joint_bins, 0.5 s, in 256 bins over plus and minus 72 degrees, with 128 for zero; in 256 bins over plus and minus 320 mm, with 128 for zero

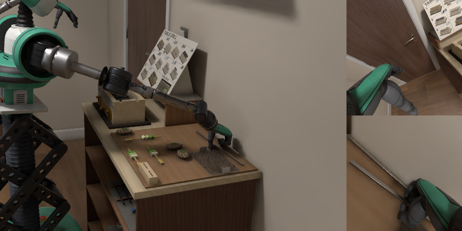R joints 77 43 -100 19 135 -36 -40, 643 -543 825, 6 1 -100, 100 -4 6, 10, tips 17 29 107, 18 64 107, 6 43 74, -10 40 66, -21 39 60. L joints 78 111 -45 108 104 -78 3, 363 498 1189, 0 0 -100, -100 0 0, 96, tips 15 12 123, 21 -106 124, 4 -106 125, -13 -107 122, -28 -104 102. Torso joints 274. Base. Camera -363 -1726 1525, 51 79 -34, 84 -53 5

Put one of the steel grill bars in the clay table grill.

127 126 129 125 129 127 126 7 128 130 128 128 126 128 128 128 128 128 128 128 128 128 128 128 128 128 128 128 128 128 255 128 128 128 128 128 128 128 128 128 128 128 128 128 128 128 128 128 128 128
